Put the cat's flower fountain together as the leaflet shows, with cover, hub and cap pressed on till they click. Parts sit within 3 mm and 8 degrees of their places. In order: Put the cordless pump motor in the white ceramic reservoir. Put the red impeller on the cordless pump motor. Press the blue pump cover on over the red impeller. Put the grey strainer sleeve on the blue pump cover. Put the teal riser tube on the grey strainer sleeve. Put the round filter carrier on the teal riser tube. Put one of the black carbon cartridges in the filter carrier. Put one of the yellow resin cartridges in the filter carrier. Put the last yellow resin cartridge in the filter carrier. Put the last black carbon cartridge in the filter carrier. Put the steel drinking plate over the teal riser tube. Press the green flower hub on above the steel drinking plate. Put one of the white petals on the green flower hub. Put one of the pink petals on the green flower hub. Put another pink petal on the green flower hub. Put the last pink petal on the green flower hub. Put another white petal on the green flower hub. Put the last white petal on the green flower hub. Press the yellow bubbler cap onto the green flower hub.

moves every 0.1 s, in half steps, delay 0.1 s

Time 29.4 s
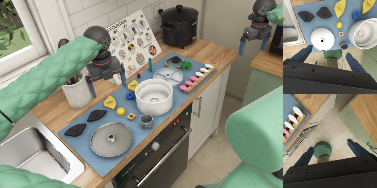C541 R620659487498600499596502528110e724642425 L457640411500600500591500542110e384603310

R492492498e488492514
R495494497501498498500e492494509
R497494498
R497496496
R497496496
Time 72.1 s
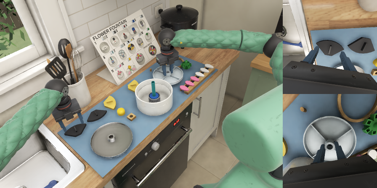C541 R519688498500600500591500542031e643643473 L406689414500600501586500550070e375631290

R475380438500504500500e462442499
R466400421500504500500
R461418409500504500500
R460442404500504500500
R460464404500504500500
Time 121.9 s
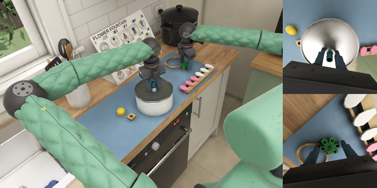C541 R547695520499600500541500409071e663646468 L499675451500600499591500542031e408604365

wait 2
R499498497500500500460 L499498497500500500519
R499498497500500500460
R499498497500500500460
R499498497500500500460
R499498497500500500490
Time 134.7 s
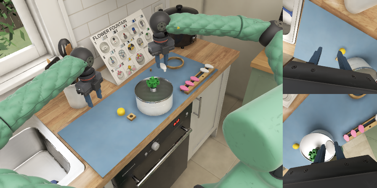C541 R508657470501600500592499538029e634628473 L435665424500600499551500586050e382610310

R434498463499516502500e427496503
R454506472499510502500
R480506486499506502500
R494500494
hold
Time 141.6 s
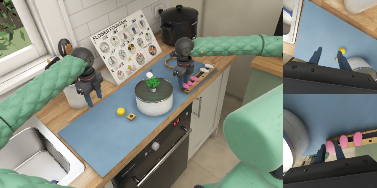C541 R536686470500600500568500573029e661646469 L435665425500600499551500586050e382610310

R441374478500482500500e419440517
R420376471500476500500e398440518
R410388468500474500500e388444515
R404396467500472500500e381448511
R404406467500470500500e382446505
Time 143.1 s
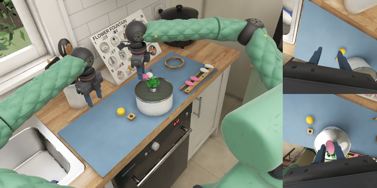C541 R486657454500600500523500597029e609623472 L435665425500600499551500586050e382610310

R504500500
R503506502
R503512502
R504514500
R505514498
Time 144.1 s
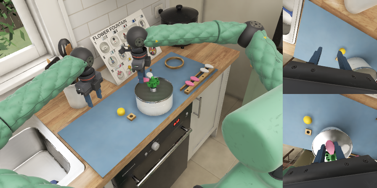C541 R486663454500600500523500597029e610627473 L435665425500600499551500586050e382610310

hold
R503498499500500500510
hold
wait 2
R504498497
hold
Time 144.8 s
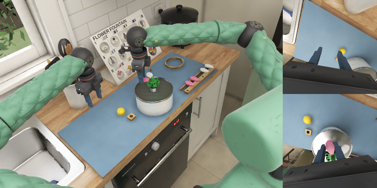C541 R486663454501600500523500597032e610627473 L435665425500600499551500586050e382610310

hold
hold
R503488499
R503474499
R511462501500502500500
R524454507500506500500
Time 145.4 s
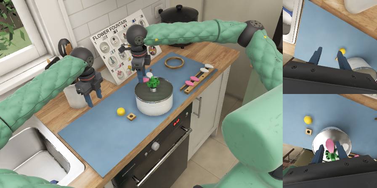C541 R486660454500600500523500597039e610626473 L435665425500600499551500586050e382610310

R548456518500512500500e538484498
R574466528500518500500
R594484537500524500500
R604508540500528500500
R606536544500530500500e599532499
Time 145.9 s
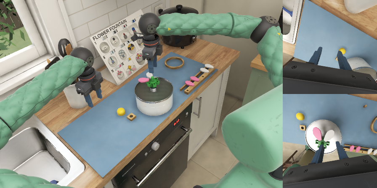C541 R505654462500600500539500592039e628623472 L435664425500600500551500586050e382610310

R606560544500528500500e603544496
R605576541500528500500e603550492
R607586542500528500500e604556487
R606590544500528500500e599554482
R598588539500526500500
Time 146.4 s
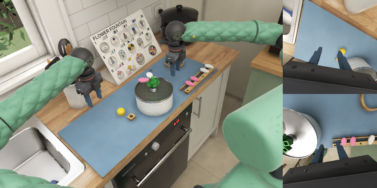C541 R529672473500600500559500580039e652632470 L435665424500600499551500586050e382610310

R581580532500522500500
R559564522500516500500
R534540512
R514516503500504500500
hold
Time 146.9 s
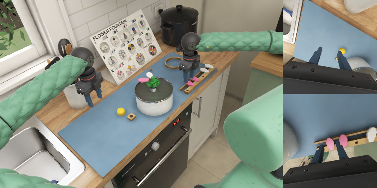C541 R545688479500600500570500571039e670642465 L435664425500600499551500586050e382610310

R501496498
hold
R503510499500498500500
R501530498500494500500
R501536498500494500500
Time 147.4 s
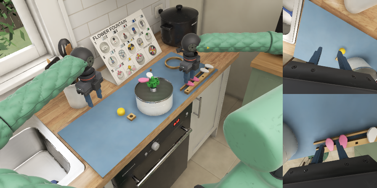C541 R545690479500600500570500571039e670643465 L435664425500600499551500586050e382610310

R501522498
hold
hold
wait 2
R501498498500500500461
hold
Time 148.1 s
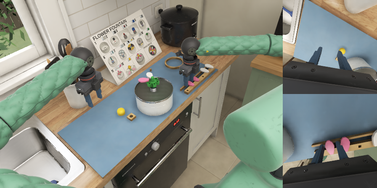C541 R545694479500600500569500573039e670645465 L435664425500600499551500586050e382610310

hold
hold
R501488498
R501470498e489484503
R497452496500504500500
R491438492500514500500
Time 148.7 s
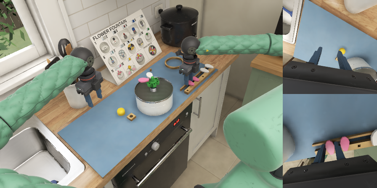C541 R545692479500600500569500573029e670644465 L435665425500600499551501586050e382610310

R474430485500532500500
R452426475500556500500
R433424464500576500500e424456521
R421424458502592501500e413446520
R417426456502598501500e408444517
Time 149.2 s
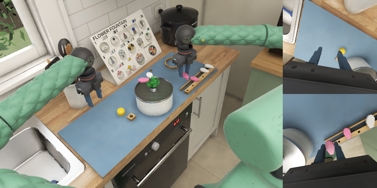C541 R534673474500600500594500535029e656631468 L435665425500600499551501586050e382610310

R417432456500600500500e410448514
R415438455499602502500e407448510
R422452459501596503500e415454505
R434466463502584501500
R453482474500562500500
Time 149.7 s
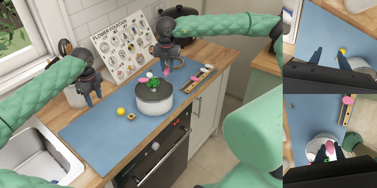C541 R512658463500600501587500451029e636617470 L435665425500600499551500586050e382610310

R474494485499536502500
R492498493499516502500
R501498498
hold
hold
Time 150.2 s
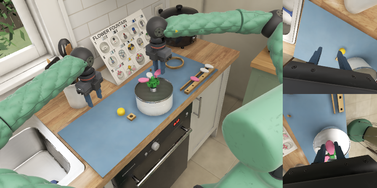C541 R507658460501600500574500432029e632616470 L435664425500600499551500586050e382610310

R501504498502500501500
R500512500502502501500
R502516501
R503514502
R504514500
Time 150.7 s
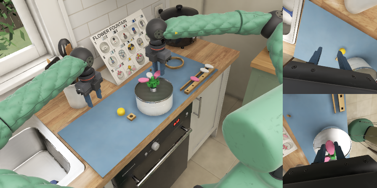C541 R506660460500600501573500432029e632617470 L435665424500600499551500586050e382610310

R504518497
R502514497
R501506498
hold
hold
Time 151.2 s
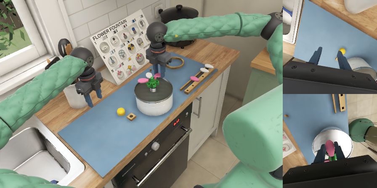C541 R507663460500600500573500432029e632618471 L435665425500600499551500586050e382610310

R504488497
R504476497
R502468497
R502468497e492488498
R503478499
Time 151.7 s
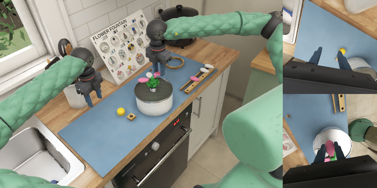C541 R506660460500600501573500432029e632617470 L435665425500600499551500586050e382610310

hold
hold
hold
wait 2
R504498497
R505498498
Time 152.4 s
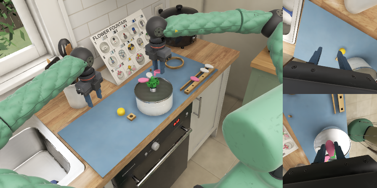C541 R506657460500600501573500432029e632615470 L435665425500600499551500586050e382610310

hold
hold
hold
R503498499510500490500
R503498499521500480500
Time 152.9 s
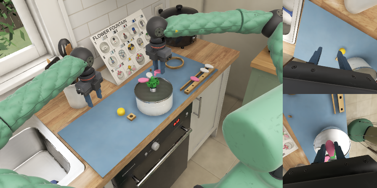C541 R507658461501600501573500432029e632615470 L435665425500600499551500586050e382610310

R499496497525500475500e443458491
R499496497528498475500e444440482
R503496499528498475500e444424473
R505496498524500477500e444422469
R504498497516500484500e457440474
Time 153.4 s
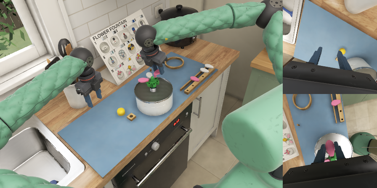C541 R507658461522595524574500432029e621601465 L435665424500600499551500586050e382610310

R503502499e475468484
Re487492495
R503502499
R504502497
R504502497
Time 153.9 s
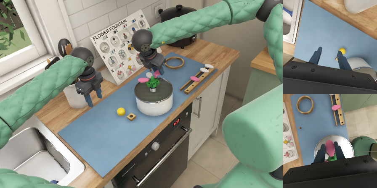C541 R507659461527592528574499432029e617591461 L435664425500600499551500586050e382610310

hold
R501498498
hold
hold
R503500499
R504502500
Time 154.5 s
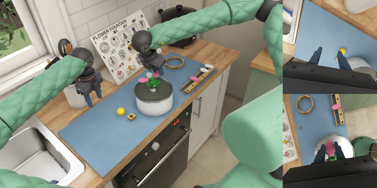C541 R506659461527592528574499432029e616592461 L435665424500600499551500586050e382610310

R503504499
R504506497
hold
hold
hold
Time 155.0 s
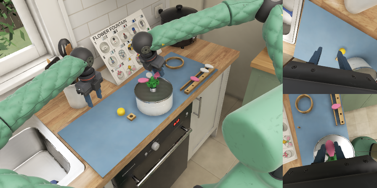C541 R507661461527592528574499432029e616593461 L435665425500600499551500586050e382610310

hold
R503506499
R503514499
R503514499
hold
hold
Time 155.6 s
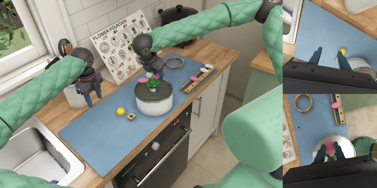C541 R507663461527592528574499432029e616594462 L435665425500600499551500586050e382610310

hold
R503498499500500500510
hold
hold
hold
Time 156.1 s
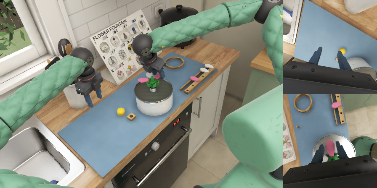C541 R507663461527592528574499432039e616594462 L435665425500600499551500586050e382610310

R502486497498500503500
R502468497493500508500
R511458501488494509500
R525460509484480507500
R546476524480460503500e560528511
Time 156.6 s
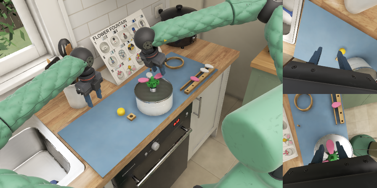C541 R507657461522595523576498435039e620594462 L435665424500600499551500586050e382610310

R571496537476438498500e582544514
R589522550475422495500e599566516
R603548558475410495500e610586516
R603566558476408498500e611592510
R602574555478408499500e606590503
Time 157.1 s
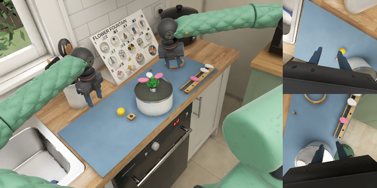C541 R527662473512598514599488493039e644606465 L435665425500600499551500586050e382610310

R599582556481408501500e601588495
R593588550483412502500e591582489
R583588544485424506500
R562572533486442508500
R536544518491466508500
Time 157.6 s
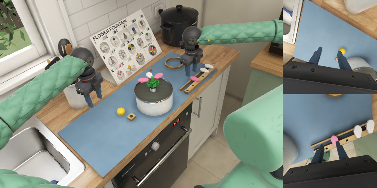C541 R550684486503600503577496564039e671627462 L435665424500600499551500586050e382611310

R515520506495484504500
hold
hold
hold
hold
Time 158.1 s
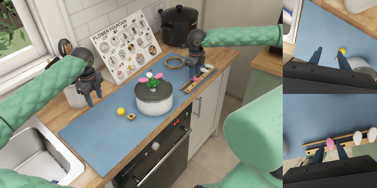C541 R553689487500600500570500572039e677632461 L435665425500600499551500586050e382610310

hold
R498498499
hold
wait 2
R504518497500498500500
R504536497500496500500
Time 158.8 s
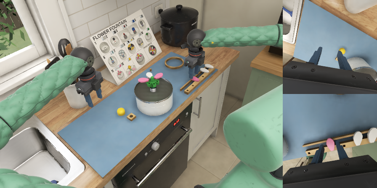C541 R553690487500600500569500572039e677633461 L435664425500600499551500586050e382610310

R503532499500496500500
hold
hold
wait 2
R501498498500500500461
hold
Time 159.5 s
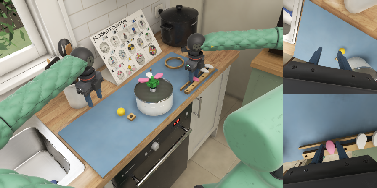C541 R553694488500600500568500573039e677635461 L435664425500600499551500586050e382610310

hold
hold
R501494498
R501480498
R501462498500502500500e489486503
R497450494500510500500e489480503
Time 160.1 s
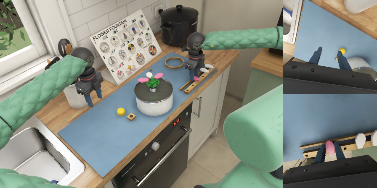C541 R553692488500600500568500573029e677634461 L435665425500600499551501586050e382610310

R491444488500520500500e484478505
R481446480500538500500e473474508
R474446474500556500500e467470509
R463444463500574500500e459466511
R457444458500588500500e455464511
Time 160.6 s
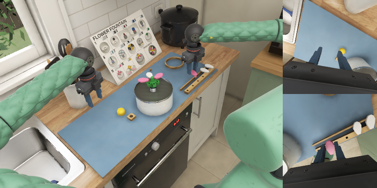C541 R549679483500600500588500547029e674627461 L435664425500600499551501586050e382610310

R452448455500596500500e450460511
R451448452500600500500e446460511
R451450452500602500500e448454507
R453452453500602500500e447452505
R451450452500604500500e445452504
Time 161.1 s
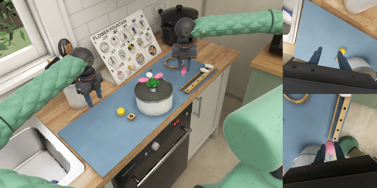C541 R536666472501600500593499463029e663616463 L435665425500600499551500586050e382610310

R453454453499602502500e445450499
R451456452501604503500e445446496
R451458452502606501500e442444493
R451460449500608500500e439442491
R449466448499608502500e438442488
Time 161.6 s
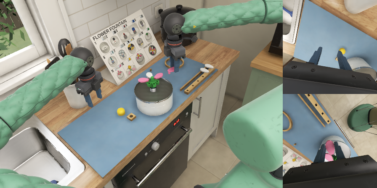C541 R523656460500600500526500403029e651600461 L435665425500600499551500586050e382610310

R450470451500608500500e437442485
R451478452500608500500e436444483
R451486452500606500500e436446480
R455496454501600503500e438450479
R460508457502592501500e440456480
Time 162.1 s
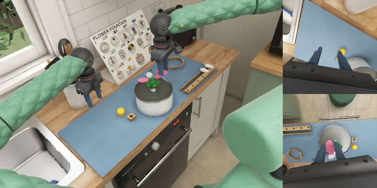C541 R509650447500600500437500423029e637584455 L435665424500600499551500586050e382610310

R464518462500582500500e443464484
R473526471499562502500
R480532478499546502500
R492522489500526500500
R498508495500512500500
